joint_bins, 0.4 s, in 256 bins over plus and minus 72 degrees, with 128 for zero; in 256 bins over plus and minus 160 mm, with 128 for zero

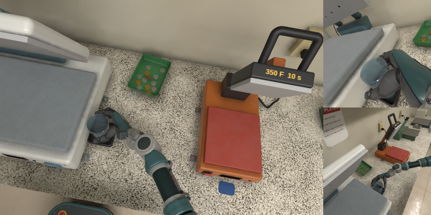R joints 25 69 -52 106 137 -26 -12, 457 -134 88, -18 85 -50, 98 21 0, 87, tips 15 -4 124, 21 98 126, 4 98 125, -12 98 122, -27 98 106. Torso joints 739. Camera 217 -351 798, 45 1 -89, 17 -98 7

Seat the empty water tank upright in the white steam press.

128 135 136 126 135 118 127 255 128 124 127 128 132 127 128 132 128 128 132 128 127 131 126 128
